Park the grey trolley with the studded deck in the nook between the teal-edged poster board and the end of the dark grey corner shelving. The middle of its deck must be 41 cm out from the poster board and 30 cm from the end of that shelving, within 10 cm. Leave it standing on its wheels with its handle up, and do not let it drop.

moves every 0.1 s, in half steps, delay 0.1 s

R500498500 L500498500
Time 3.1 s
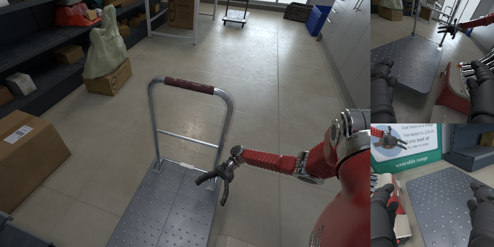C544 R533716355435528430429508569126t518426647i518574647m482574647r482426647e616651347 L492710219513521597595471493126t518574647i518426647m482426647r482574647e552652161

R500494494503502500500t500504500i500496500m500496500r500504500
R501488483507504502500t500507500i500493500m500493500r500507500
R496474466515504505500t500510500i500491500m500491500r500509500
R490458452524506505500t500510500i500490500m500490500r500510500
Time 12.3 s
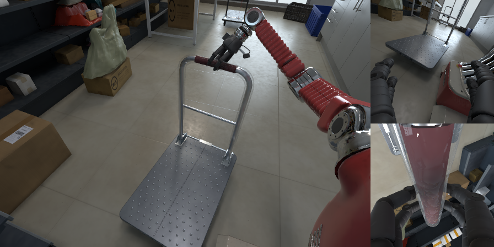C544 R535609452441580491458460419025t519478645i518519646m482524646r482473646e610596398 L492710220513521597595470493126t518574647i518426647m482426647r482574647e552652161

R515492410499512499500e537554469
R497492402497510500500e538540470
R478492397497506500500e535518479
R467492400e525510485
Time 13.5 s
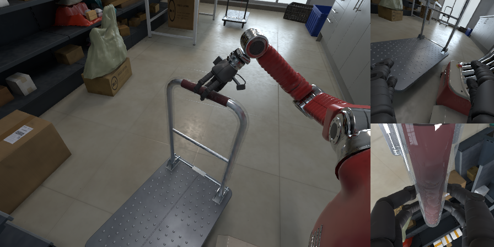C544 R518609398441581499447460425025t519478645i518519646m482524646r482473646e618610390 L492710219513521597595470493126t518574647i518426647m482426647r482574647e552652161

R441490421e465448533
R442490426497496500500
R454492442
R469492461499496501500
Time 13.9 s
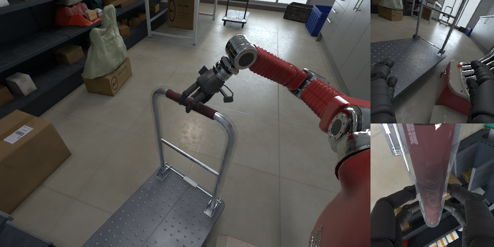C544 R503609379441581498447460425025t519478645i518520646m482524646r482473646e611597397 L492711219513521597595470493126t518574647i518426647m482426647r482574647e552652161

R476492468e468476510
R474492467e452518504
R463492458499496499500e419560496
R451492444499494499500e394570489
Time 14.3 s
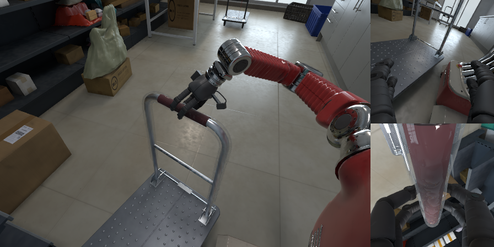C544 R497609371441580498448459425025t519478645i518519646m482524646r482473646e604592400 L492710219513521597595470493126t518574647i518426647m482426647r482574647e552652161

R439492434e383550486
R431492422499492499500i500464479m500461480r500544480e378536480
R431492422500492500500
R430492428499492501500
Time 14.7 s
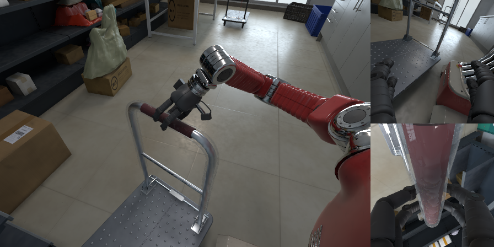C544 R483609357441581496450460423025t519478645i518519646m482524646r482473646e581603397 L492710219513521597595470493126t518574647i518426647m482426647r482574647e552652161

R429492432497492500500
R426492435499490499500
R426492438499488499500
R424492439497488500500
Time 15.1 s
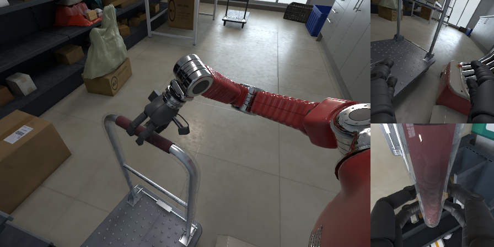C544 R467609343442581494453460421025t519478645i518519646m482524646r482473646e558608389 L492710219513521597595470493126t518574647i518426647m482426647r482574647e552652161

R423492443499486501500
R421492445500486500500
R420492449499486499500
R423492452497484500500
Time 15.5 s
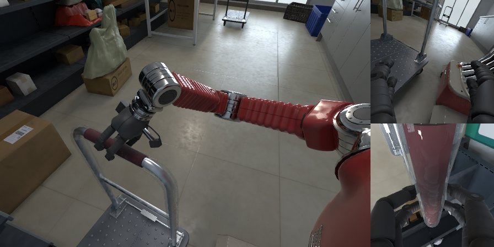C544 R450609330442581489460460418025t519478645i518519646m482524646r482473646e540607378 L492711219513521597595470493126t518574647i518426647m482426647r482574647e552652161

R424492456497484500500
R432492462500484500500
R443492468500486500500
R460492477497488500500
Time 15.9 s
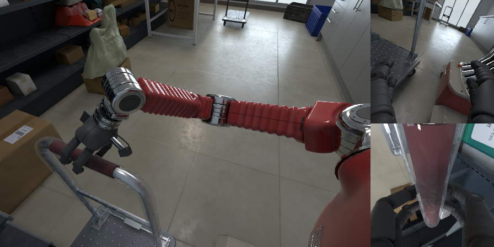C544 R433609320443581484468460414025t519478645i518519646m482524646r482473646e528604368 L492711219513521597595470493126t518574647i518426647m482426647r482574647e552652161

R472492482499490499500
R483492488
R492492494500496500500
hold
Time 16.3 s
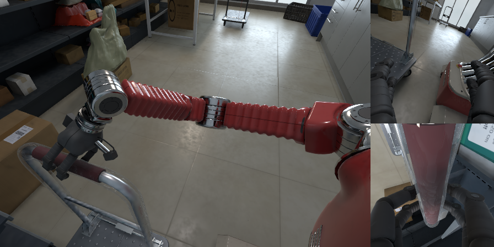C544 R427609317444581481471459413025t519478645i518519646m482524646r482473646e523602363 L492711219513521597595470493126t518574647i518426647m482426647r482574647e552652161

R503492500499496499500
hold
hold
R504490502t500514495i500478490m500476491r500526491
Rt500501500i500498500m500497500r500503500
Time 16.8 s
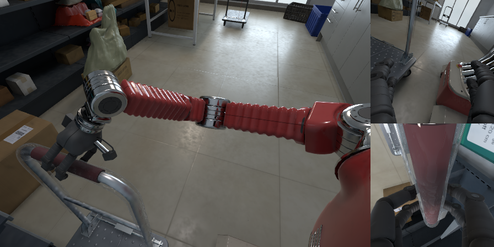C544 R427609317444580480472459413025t519478645i518519646m482524646r482473646e523602363 L492711219513521597595470493126t518574647i518426647m482426647r482574647e552652161

R504490502t500499500i500501500m500501500r500500501
R506490500
R507488502t500501499r500501499
R511484503t500501499i500499499m500501500r500501499
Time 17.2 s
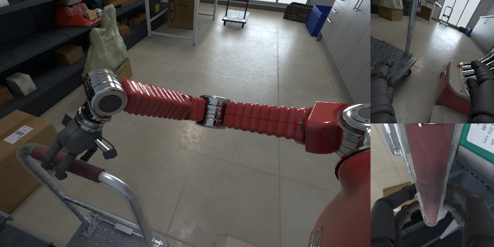C544 R427608317444580480473459413031t519475646i518522647m482525647r482470647e523601363 L492711219513521597595470493126t518574647i518426647m482426647r482574647e552652161

R518472505t500498499i500502499m500504500r500497499
R529458508t499494500i500509499m500508500r500493500
R538444511t499490500i500514498m500511500r500490500
R543438514t499487500i500516499m500512500r500489500
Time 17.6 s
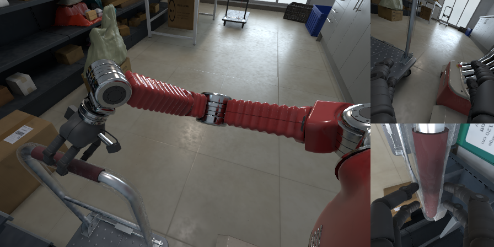C544 R431603318444580479473459413041t519470646i518527647m482529647r482468646e523600365 L492711219513521597595470493126t518574647i518426647m482426647r482574647e552652161

R545436516t500488500i500513500m500512500r500488500
R543438514t500490500i500510500m500512500r500488500
R532452511r500493500
R522466506i500504500r500497500
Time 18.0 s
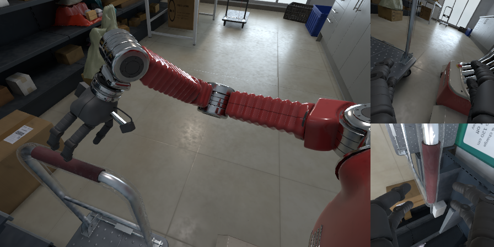C544 R440590322444580479473459413074t518455646i518544646m482543647r482454647e525594369 L492711219513521597595470493126t518574647i518426647m482426647r482574647e552652161

R511482503r500501500
hold
hold
hold
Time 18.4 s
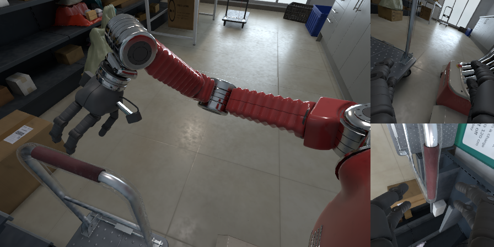C544 R443586323445581479473459413080t518452646i518548646m482548647r482451647e525592370 L492711219513521597595470493126t518574647i518426647m482426647r482574647e552652161

hold
hold
hold
hold
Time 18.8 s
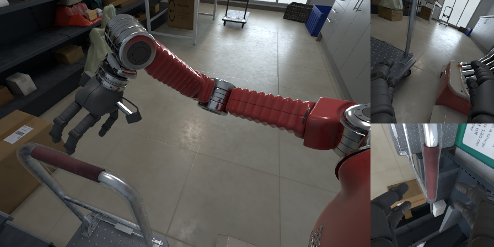C544 R443586323445581479473459413080t518452646i518548646m482548647r482452647e525592370 L492711219513521597595470493126t518574647i518426647m482426647r482574647e552652161

hold
hold
hold
hold
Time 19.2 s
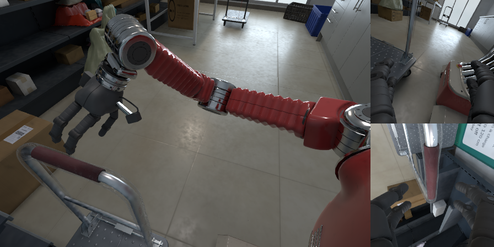C544 R443586323445581479473459413080t518452646i518548646m482548647r482452647e525592370 L492711219513521597595470493126t518574647i518426647m482426647r482574647e552652161

done
